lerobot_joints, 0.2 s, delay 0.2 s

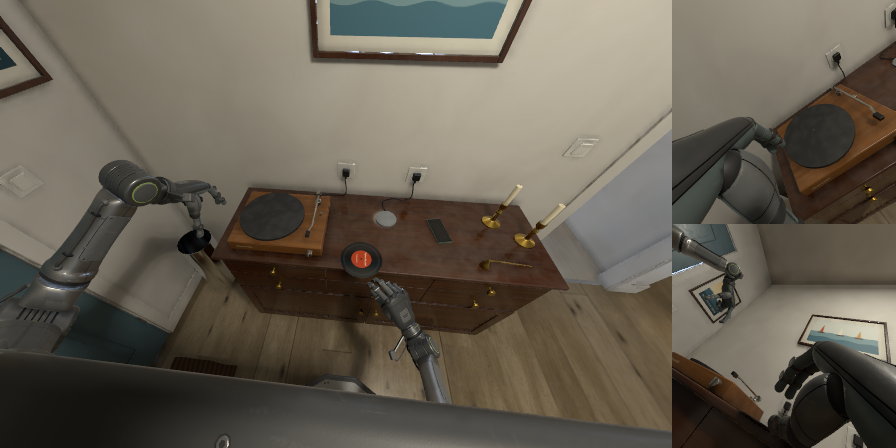R joints -7 -2 69 134 -62 -140, 498 -92 834, 74 60 -31, 23 21 95, 31, tips 18 32 148, 28 80 149, 7 80 149, -11 48 79, -25 46 71. L joints 14 52 122 45 -89 28, 564 446 1097, 0 0 -100, -100 0 0, 114, tips 18 13 147, 28 -124 148, 8 -124 149, -12 -47 79, -26 -46 71. Torso joints 886. Camera 130 10 1612, 65 6 -76, 10 -100 0
{"right_j1.pos": -7.2, "right_j2.pos": -1.7, "right_j3.pos": 68.5, "right_j4.pos": 133.6, "right_j5.pos": -61.8, "right_j6.pos": -140.0, "right_grip.pos": 27, "right_thumb_x.pos": 17.8, "right_thumb_y.pos": 31.6, "right_thumb_z.pos": 148.2, "right_index_x.pos": 28.4, "right_index_y.pos": 80.0, "right_index_z.pos": 148.9, "right_middle_x.pos": 7.3, "right_middle_y.pos": 80.0, "right_middle_z.pos": 148.8, "right_ring_x.pos": -11.4, "right_ring_y.pos": 47.6, "right_ring_z.pos": 78.8, "right_little_x.pos": -25.3, "right_little_y.pos": 46.1, "right_little_z.pos": 71.4, "left_j1.pos": 14.4, "left_j2.pos": 52.1, "left_j3.pos": 122.0, "left_j4.pos": 44.6, "left_j5.pos": -88.9, "left_j6.pos": 28.4, "left_grip.pos": 100, "left_thumb_x.pos": 17.9, "left_thumb_y.pos": 12.9, "left_thumb_z.pos": 146.9, "left_index_x.pos": 28.2, "left_index_y.pos": -123.9, "left_index_z.pos": 148.5, "left_middle_x.pos": 7.5, "left_middle_y.pos": -124.5, "left_middle_z.pos": 149.1, "left_ring_x.pos": -11.8, "left_ring_y.pos": -47.4, "left_ring_z.pos": 79.0, "left_little_x.pos": -25.7, "left_little_y.pos": -46.1, "left_little_z.pos": 71.0, "t1.pos": 886.1}

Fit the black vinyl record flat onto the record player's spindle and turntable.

{"right_j1.pos": 1.5, "right_j2.pos": -1.9, "right_j3.pos": 47.3, "right_j4.pos": 149.3, "right_j5.pos": -71.9, "right_j6.pos": -156.8, "right_grip.pos": 27, "right_thumb_x.pos": 17.7, "right_thumb_y.pos": 31.4, "right_thumb_z.pos": 148.2, "right_index_x.pos": 28.3, "right_index_y.pos": 79.8, "right_index_z.pos": 148.9, "right_middle_x.pos": 7.4, "right_middle_y.pos": 80.1, "right_middle_z.pos": 148.7, "right_ring_x.pos": -11.5, "right_ring_y.pos": 47.8, "right_ring_z.pos": 78.9, "right_little_x.pos": -25.0, "right_little_y.pos": 46.2, "right_little_z.pos": 71.3, "left_j1.pos": 14.3, "left_j2.pos": 52.1, "left_j3.pos": 122.1, "left_j4.pos": 44.7, "left_j5.pos": -88.9, "left_j6.pos": 28.5, "left_grip.pos": 100, "left_thumb_x.pos": 17.9, "left_thumb_y.pos": 12.6, "left_thumb_z.pos": 147.0, "left_index_x.pos": 28.3, "left_index_y.pos": -124.0, "left_index_z.pos": 148.5, "left_middle_x.pos": 6.8, "left_middle_y.pos": -124.5, "left_middle_z.pos": 149.1, "left_ring_x.pos": -11.9, "left_ring_y.pos": -47.4, "left_ring_z.pos": 79.0, "left_little_x.pos": -25.3, "left_little_y.pos": -46.3, "left_little_z.pos": 71.2, "t1.pos": 886.1}
